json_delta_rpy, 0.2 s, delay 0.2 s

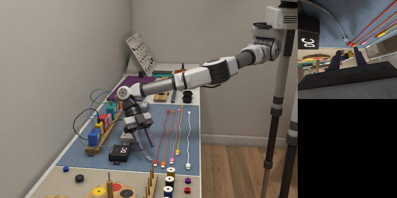R 723 423 816, -44 55 -71, -78 -62 0, 39. Base. Camera 552 1435 1381, 15 -93 -34, -99 -15 -2

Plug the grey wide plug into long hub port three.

{"arm": {"position": {"x": 0.5, "y": -0.1, "z": -11.0}, "rotation": {"roll": 0.0, "pitch": -0.6, "yaw": 0.0}, "grip": 0.20}}
